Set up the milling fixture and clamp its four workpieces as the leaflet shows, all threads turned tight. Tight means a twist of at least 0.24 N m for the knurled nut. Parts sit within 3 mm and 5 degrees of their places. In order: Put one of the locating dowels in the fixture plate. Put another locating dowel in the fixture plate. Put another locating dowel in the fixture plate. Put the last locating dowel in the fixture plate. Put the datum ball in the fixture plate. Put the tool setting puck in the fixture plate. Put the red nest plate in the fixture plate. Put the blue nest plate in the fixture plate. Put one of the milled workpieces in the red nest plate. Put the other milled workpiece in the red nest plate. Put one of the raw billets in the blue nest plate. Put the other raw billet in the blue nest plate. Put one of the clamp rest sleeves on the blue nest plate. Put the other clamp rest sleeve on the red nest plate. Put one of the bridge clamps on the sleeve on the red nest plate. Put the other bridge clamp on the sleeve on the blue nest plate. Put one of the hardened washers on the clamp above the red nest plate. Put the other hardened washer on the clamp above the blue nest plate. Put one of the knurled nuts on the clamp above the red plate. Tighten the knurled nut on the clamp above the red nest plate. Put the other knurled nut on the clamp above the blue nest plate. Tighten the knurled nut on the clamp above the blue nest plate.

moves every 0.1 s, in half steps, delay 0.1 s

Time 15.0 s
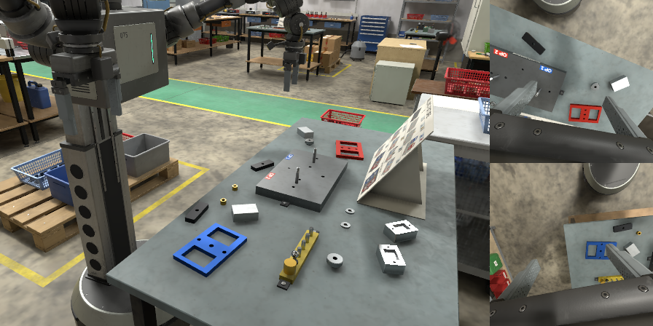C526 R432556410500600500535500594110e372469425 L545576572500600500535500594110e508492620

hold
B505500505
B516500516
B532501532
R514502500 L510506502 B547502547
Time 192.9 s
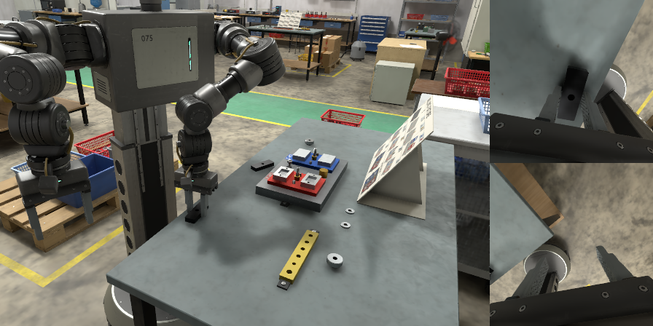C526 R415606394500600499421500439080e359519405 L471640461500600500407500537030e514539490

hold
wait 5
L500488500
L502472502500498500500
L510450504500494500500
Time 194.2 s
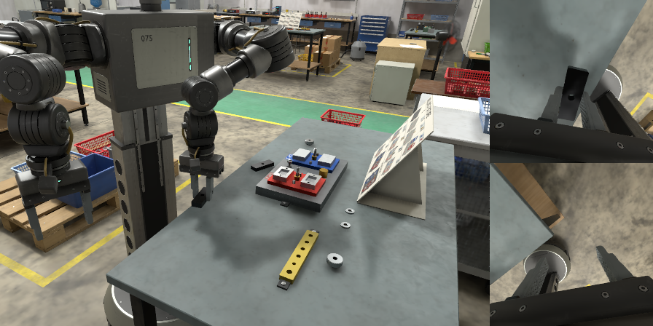C526 R415606394500600500421500439080e359519405 L478627464500600499403500523029e524530494

L570480532502462500500
L570484534500462500500
L568484534500460500500
L570484534500460500500
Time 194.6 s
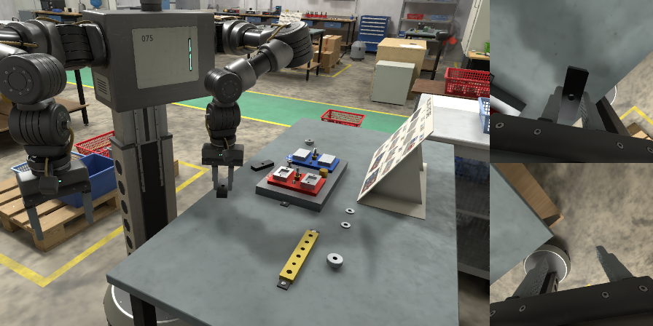C526 R416606394500600500421500439080e359519405 L492624471500600500400500496029e537529502

L570484534500462500500
L570484534500462500500
L570484534502462500500e550484548
L568484534502462500500
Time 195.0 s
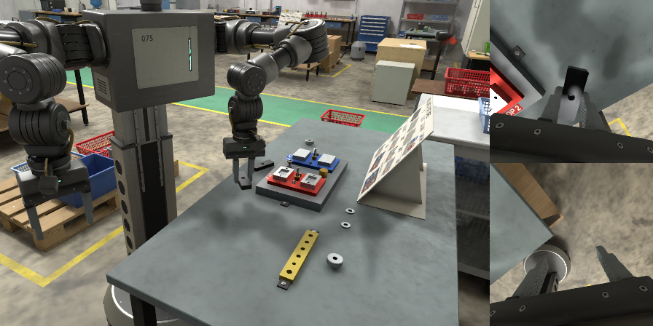C526 R416606394500600500421500439080e359519405 L507621478500600500405500469029e549527512

L568482534500462500500
L568482534500460500500
L568482534500462500500
L568484534500462500500
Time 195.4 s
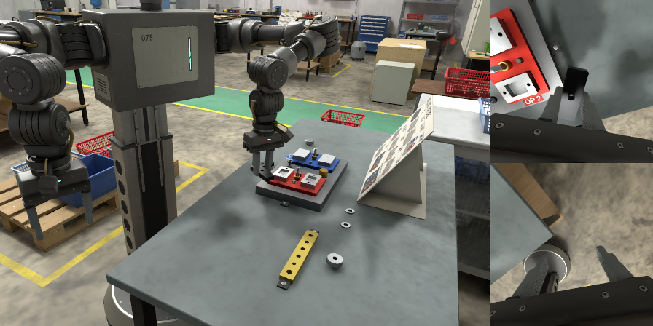C526 R416606394500600499421500439080e359519405 L520618484500600500417500444029e559525524

L570484534500462498500e534478556
L570484534500460498500e528462556
L568484532500462500500e524468554
L562484530500466500500
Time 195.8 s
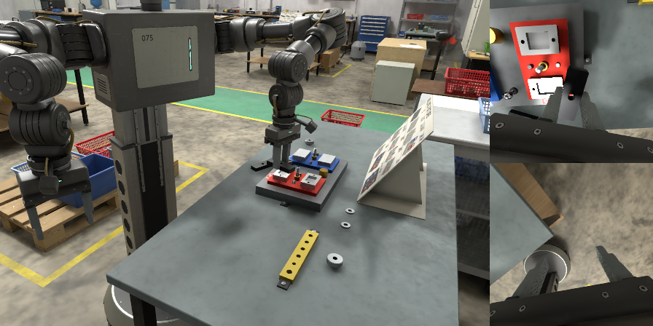C526 R415606394500600500421500439080e359519405 L534615491500600500435500424029e566519536

L556486526500468500500
L548496522500474500500
L536504518500480500500
L522510512502488500500
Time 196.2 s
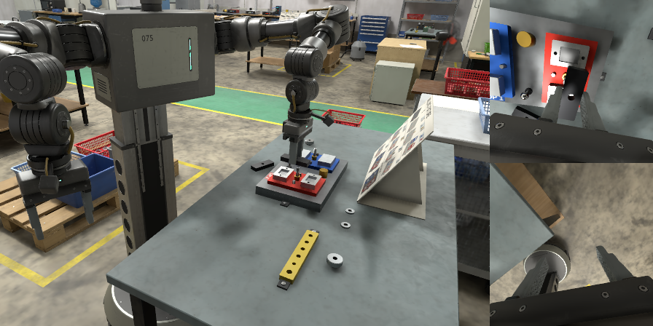C526 R416606394500600499421500439080e359519405 L544614496500600500450500413029e570519545

L510512506500494498500
L504508502500498498500
hold
hold
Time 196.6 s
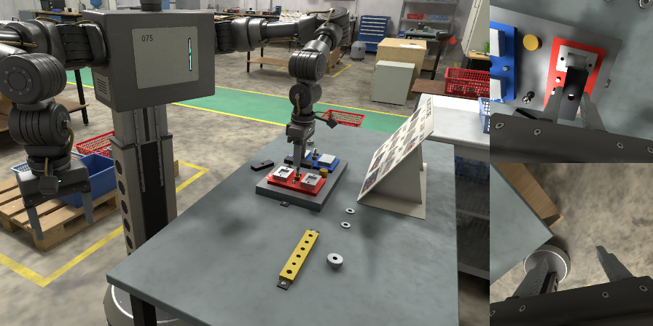C526 R416606394500600499421500439080e359519405 L546616497501600500453500412029e570521545

hold
L498502500500500502500
L498504500
L500508500
L500512500
L500514502
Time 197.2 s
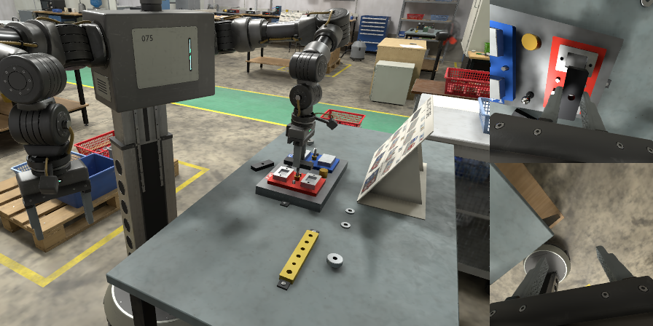C526 R416606394500600499421500439080e359519405 L546618497500600500453500412029e571522545

L500512502
hold
hold
hold
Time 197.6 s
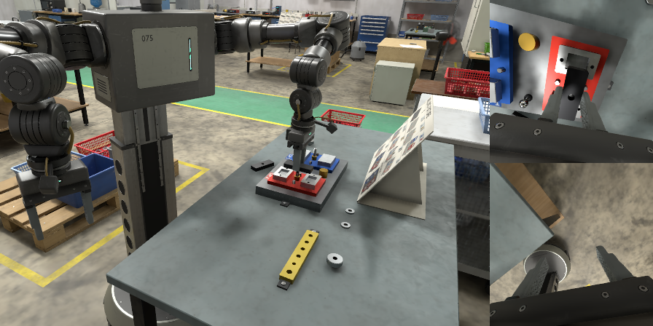C526 R416606394500600499421500439080e359519405 L546620497500600500453500412029e571524545

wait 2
L498506500
L498514500
L500522500
L500522500
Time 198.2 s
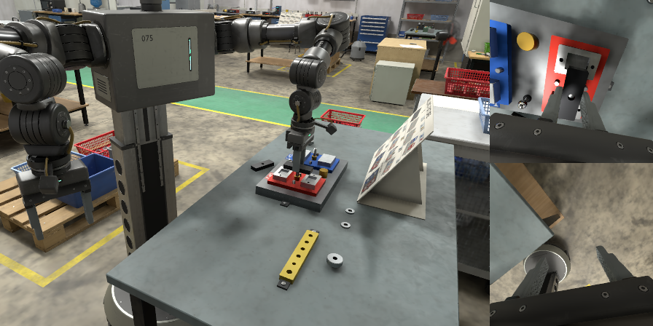C526 R416606394500600499421500439080e359519405 L546622497500600500453500412029e571526544

L500518500
L500512500
hold
hold
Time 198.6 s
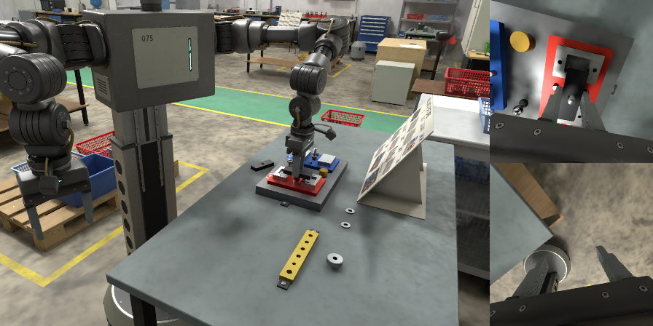C526 R416606394500600499421500439080e359519405 L546626497500600500453500412029e571528544

hold
L500500502500500500511
hold
hold
hold
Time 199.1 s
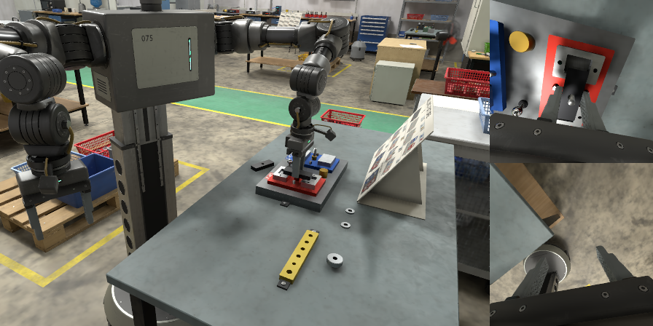C526 R415606394500600499421500439080e359519405 L546626497500600500453500412040e571528544

L500500500
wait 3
L498488500
L498472500
L500454500
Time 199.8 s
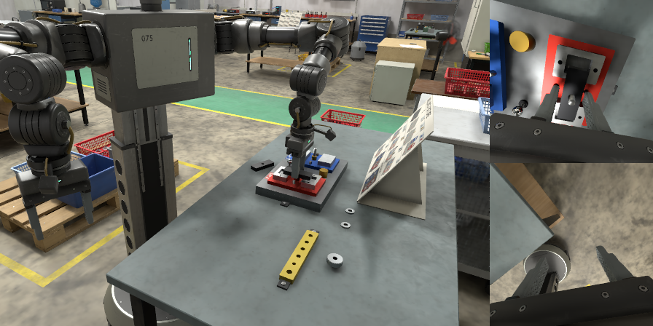C526 R416606394500600499421500439080e359519405 L546625497500600500453500412040e571526544

L500446500e498458508
L500452500
L500468502
hold
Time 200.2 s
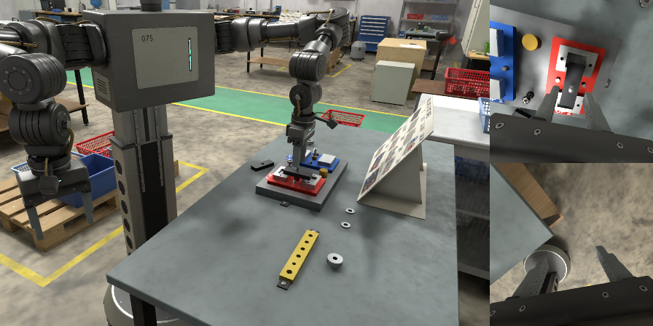C526 R415606394500600499421500439080e359519405 L546615497500600500453500412040e571520546

L502496500
L500500500
hold
hold
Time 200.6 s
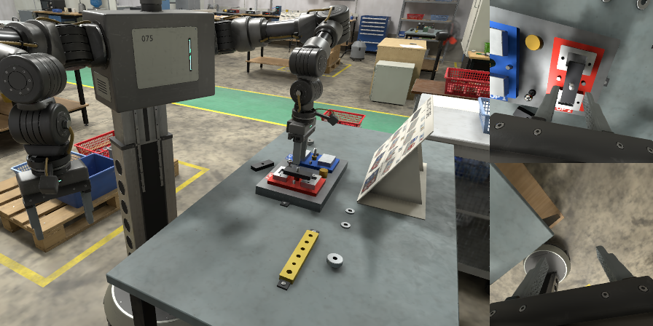C526 R416606394500600499421500439080e359519405 L546614497500600500453500412040e570519546

B500500503
B500500511
B500500524
B500500538
R506498502 L504502504 B500500550
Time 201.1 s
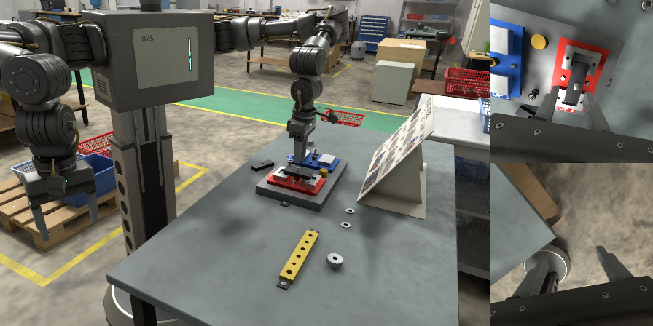C526 R422606393501600500424500435080e368519402 L548614502500600500457500410040e570519555

B500500560
L502500504 B500500568
L500498504500498500500 B500500575
R500500502 B500500579
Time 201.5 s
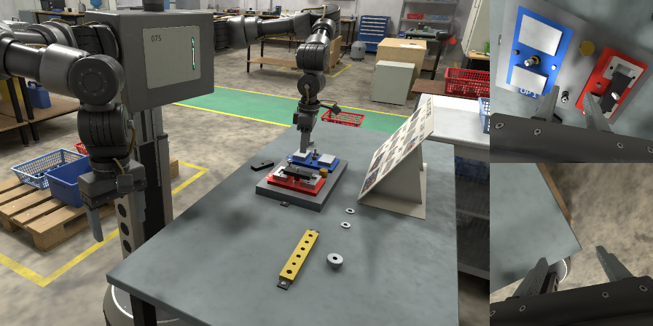C526 R451606396500600500436500423080e397519394 L555614525500600500473500404040e567519583

B500500581
B500500580
B500500579
B500500574
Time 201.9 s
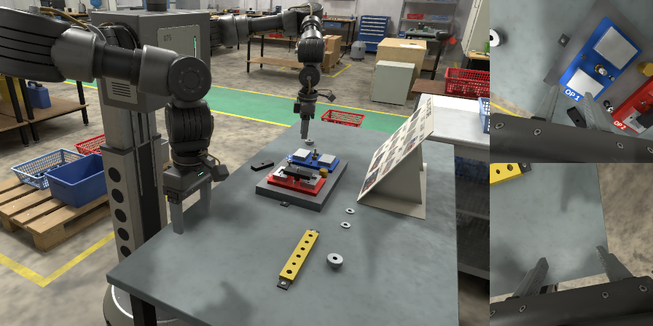C526 R481606405500600500453500412080e425519392 L557614553500600500494500400040e559519608

B500500566
L498500498 B500500558
B500500548
R498500498 B500500535
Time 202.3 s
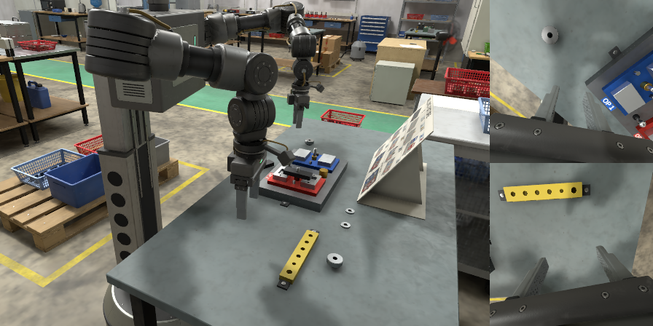C526 R511606421500600500473500404080e461519397 L554614581500600500515500401040e543519637

B500500522
R498500496 L500498496 B500500510
R496500496 L500498496500502500500
hold
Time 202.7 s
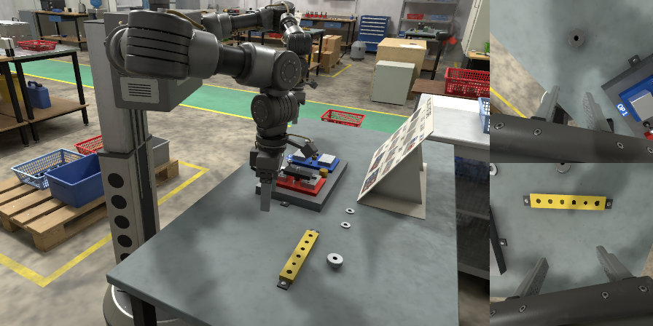C526 R518606426500600500478500402080e467519398 L552614589500600500521500402040e539519642

hold
hold
hold
L494502492500498500507
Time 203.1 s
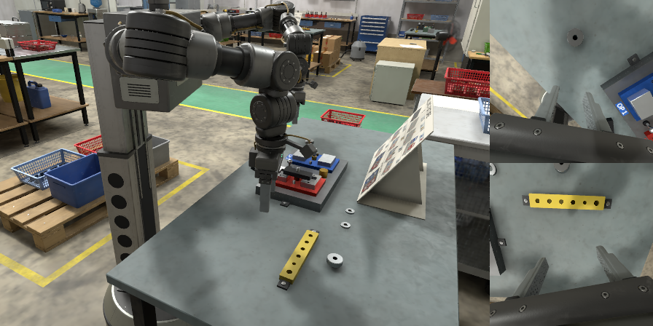C526 R517606426501600500478500402080e466519398 L552614588500600500520500402040e539519642

L486504480500494500500
L474510460500490500500
L466516444500486500500
L454520426500482500500
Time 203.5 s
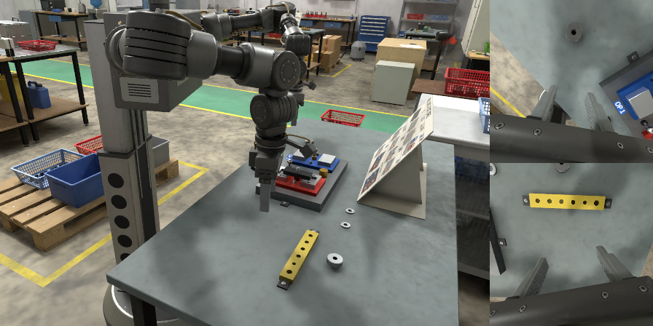C526 R517606425501600500478500402080e466519398 L548615583500600500525500403047e542521636

L446524416500478500500
L442524408500476500500
L442524408500474500500e512522400
L442524408500474500500e506524396
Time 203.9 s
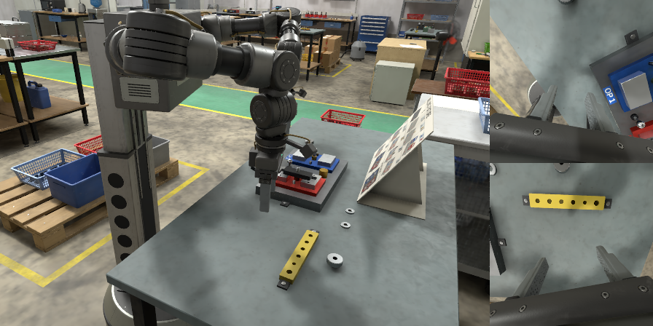C526 R517606425501600500478500402080e466519398 L538620565500600500540500408047e545526617

L442526410500476500500e502526400
L446524416498478500500e494526404
L452524424498480500500
L460524438500484500500
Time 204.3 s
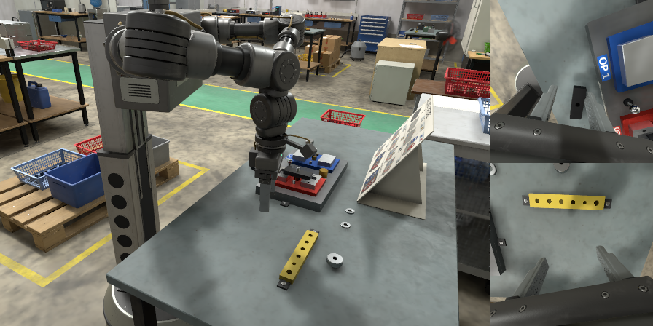C526 R517606425501600500478500402080e466519398 L527625548500600500555500416047e544531598

L470526454500488500500
L482524472500492500500
L492522488
L498512498
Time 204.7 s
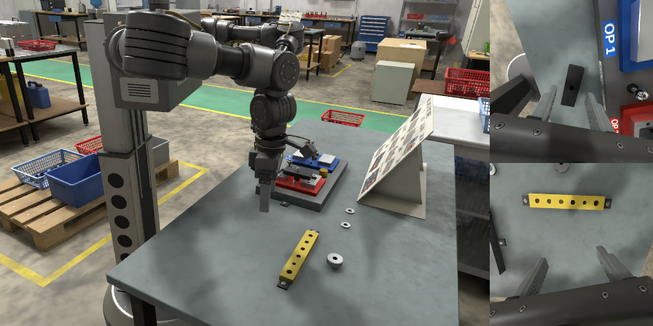C526 R517606425501600500478500402080e466519398 L521630539500600500561501421047e543536589

hold
hold
hold
L500512498
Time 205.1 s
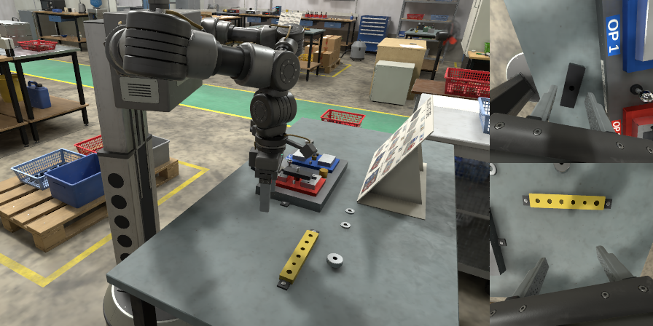C526 R517606425501600500478500402080e466519398 L521631539500600500561500421047e543537589

L500524498
L498536500
L500538500
L498534500
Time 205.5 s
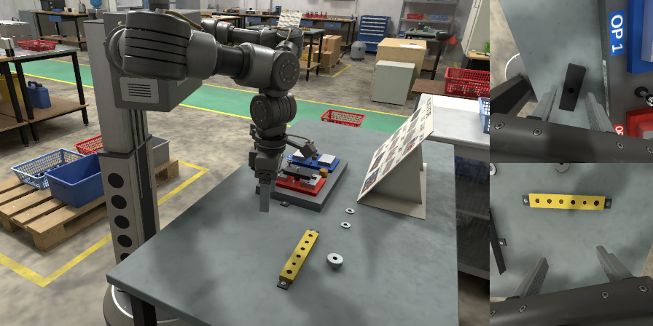C526 R517606425501600500478500402080e466519398 L521637539500600500561500421047e542542588

L500522500
hold
hold
L500500500
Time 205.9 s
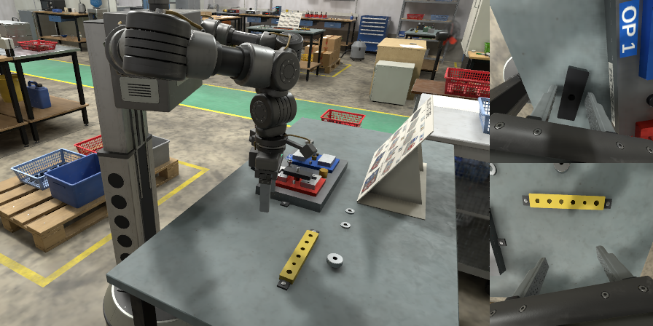C526 R517606425501600500478500402080e466519398 L521640539500600500561500421047e542544588

L500500500498500500460
L500500500498500500460
L500500502500500500460
L500500500500500500460
L500500500500500500470
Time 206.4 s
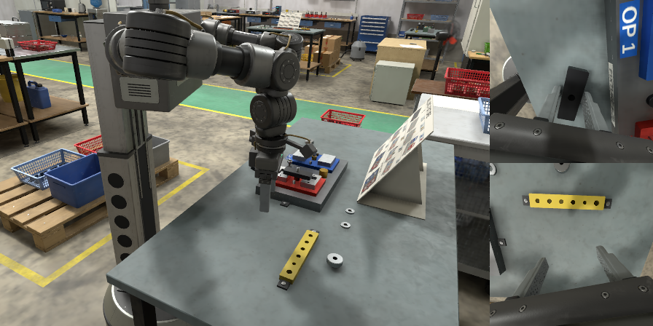C526 R517606425501600500478500402080e466519398 L521641539500600500561500421030e542544589

hold
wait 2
L500486500
L500470500
L500444500
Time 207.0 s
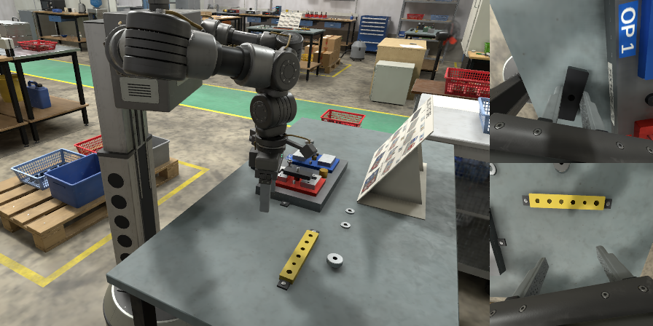C526 R517606425501600500478500402080e466519398 L521638539500600500561500421029e542542589

L502422500500502500500
L512408500500510498500e500408502
L524412500502518500500e496396502
L538438498500528500500e494420506
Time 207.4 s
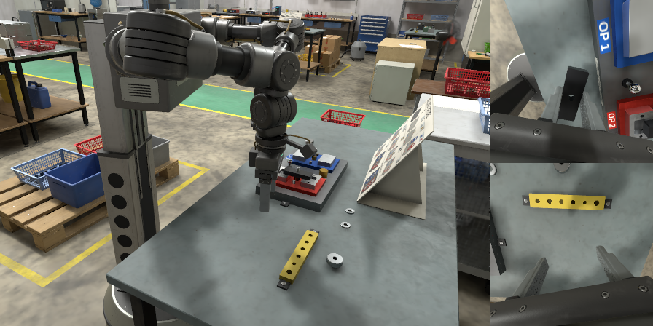C526 R517606425501600500478500402080e466519398 L523622539500600500556500417029e543526590

L550466496500534500500
L556486498500538500500
L558490498500540500500
L556492496500540500500
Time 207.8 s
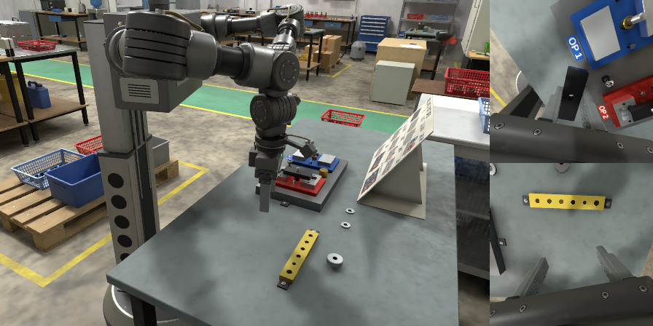C526 R517606425501600500478500402080e466519398 L534617538500600500533500405029e542520592

L554490496500540498500
L554490496500540498500
L554490496500540500500
L556490496498540500500
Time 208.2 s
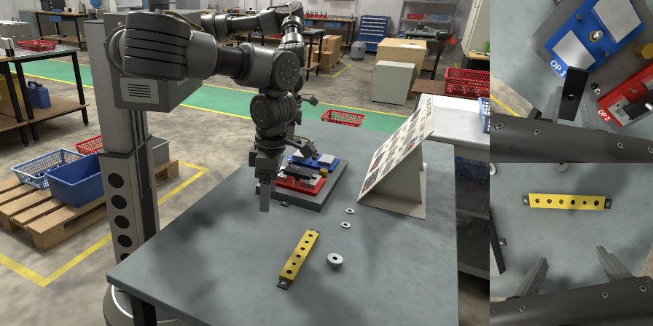C526 R517606425501600500478500402080e466519398 L545616537500600500505500400029e542518591

L556490496498540498500
L556492498500540498500
L554492496500540500500
L552492496500538500500
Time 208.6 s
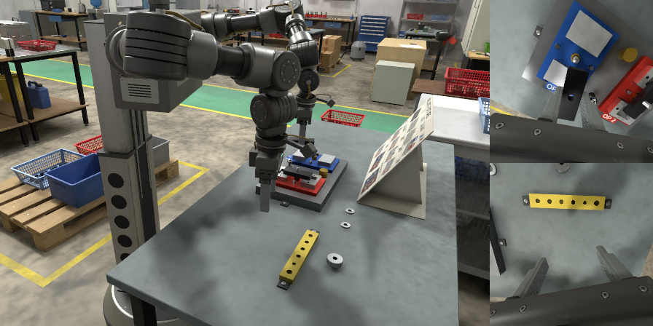C526 R517606425501600500478500402080e466519398 L556614536500600500477500403029e541516589

L550492496500536498500
L542498498500530498500
L532506500500524498500
L518514500500514500500
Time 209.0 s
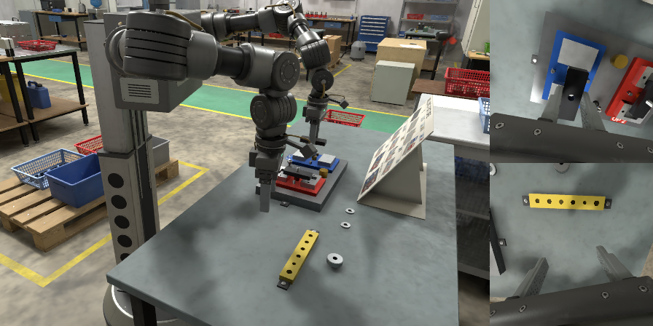C526 R517606425501600500478500402080e466519398 L565614536500600500456500410029e540516586

L510514498500508500500
hold
L500502500
hold
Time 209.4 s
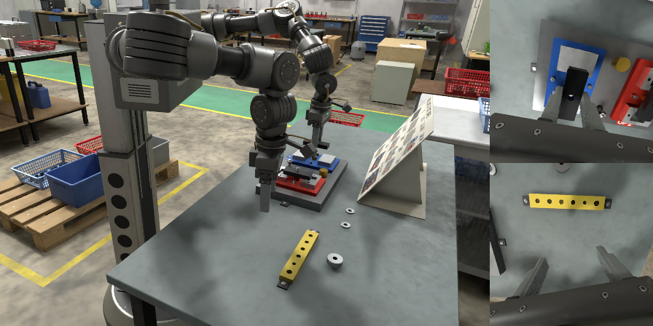C526 R517606425501600500478500402080e466519398 L567617536500600500453500412029e540518585

hold
hold
L498498502
hold
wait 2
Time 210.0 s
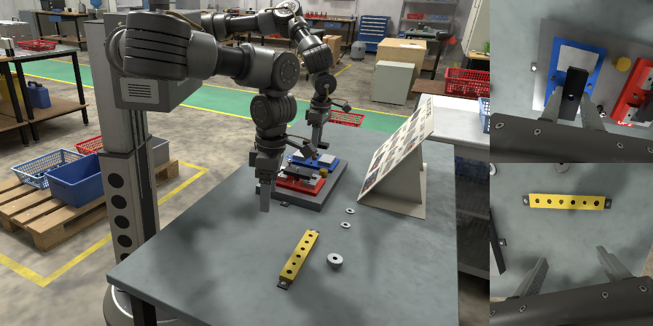C526 R517606425501600500478500402080e466519398 L566617536500600500453500412029e540518585

hold
L500502500
L500508500
L498512500
L498512500
L500510500
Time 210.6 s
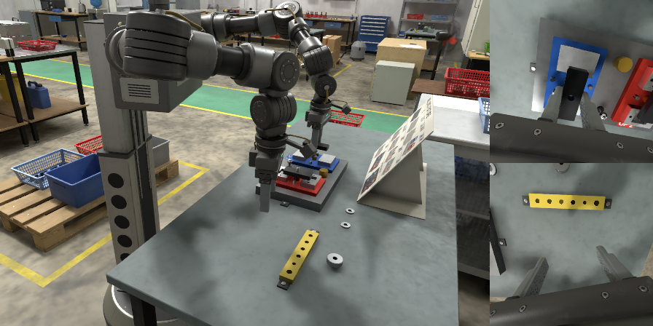C526 R517606425501600500478500402080e466519398 L566619536500600500453500412029e540520585

L500506500
hold
hold
hold
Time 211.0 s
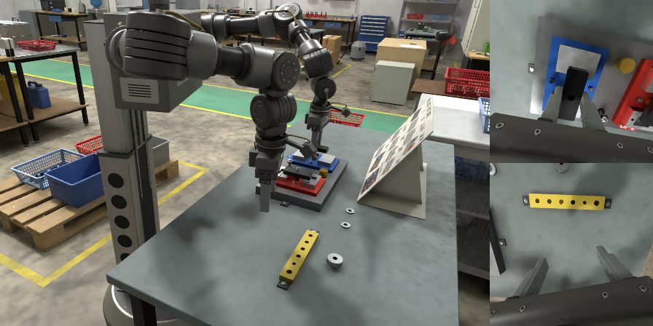C526 R517606425501600500478500402080e466519398 L566620536500600500453500412029e540521584

L500506502
L500514502
L498522502
L498522502
L500518502
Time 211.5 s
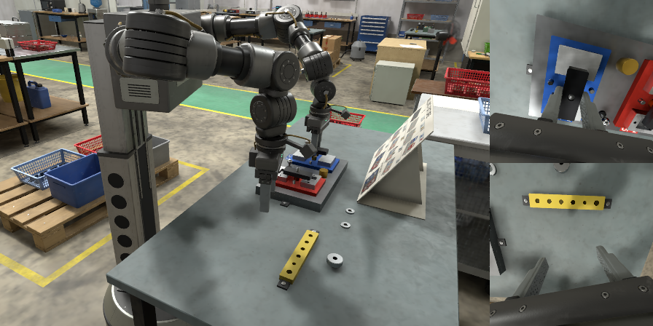C526 R517606425501600500478500402080e466519398 L566624536500600500453500412029e541524584

L500512502
hold
hold
hold
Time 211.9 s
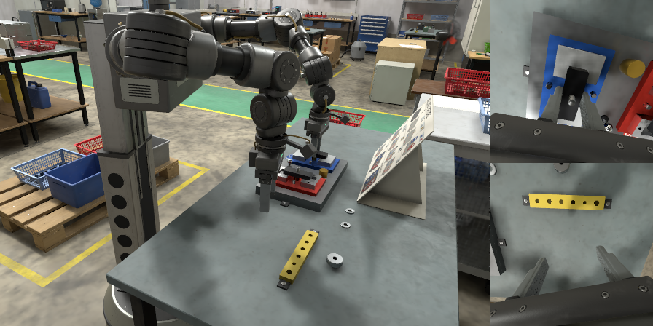C526 R517606425501600500478500402080e466519398 L566626536500600500453500412029e541525584

L498500502500500500511
hold
hold
L500500500
hold
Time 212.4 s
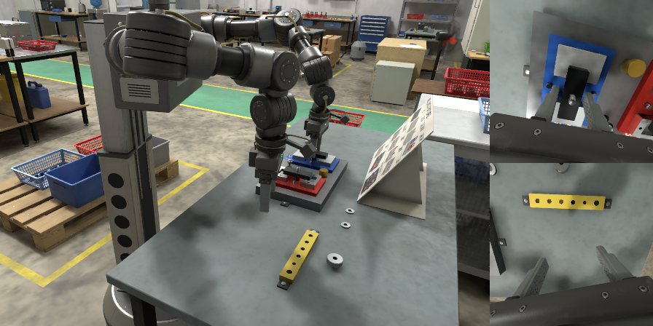C526 R517606425501600500478500402080e466519398 L566626536500600500453500412040e541525584

hold
hold
R510504506500500500462 L500486500
R524508512500502500500 L500470502
R550518522500504500500 L500452502
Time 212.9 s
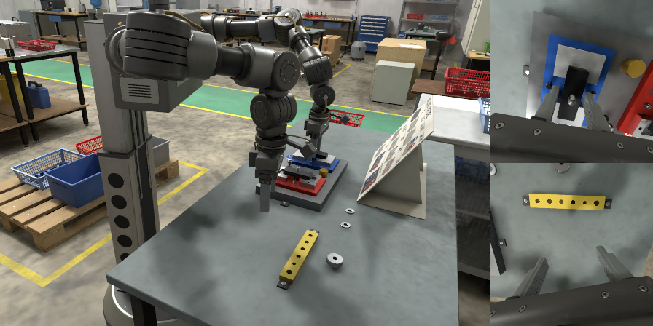C526 R519607426501600500478500402080e469519399 L566624536500600500453500412040e541523584

R570526532500506500500 L498446510
R588532540500506500500 L496446538
R596534544500506500500 L492458574
R600534546500506500500 L488474602
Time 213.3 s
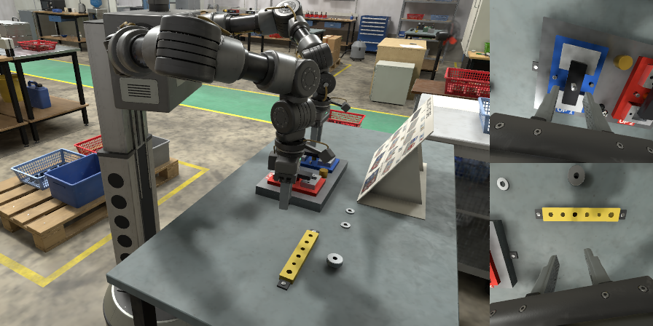C526 R533613432500600500474500403042e485522409 L566614540500600500453500412040e541515593

R600534548498506498500 L485486614
R600534546498508498500e586522582 L485492618
R598536544500508498500e580524586 L485492618
R598536542500506498500 L485492616
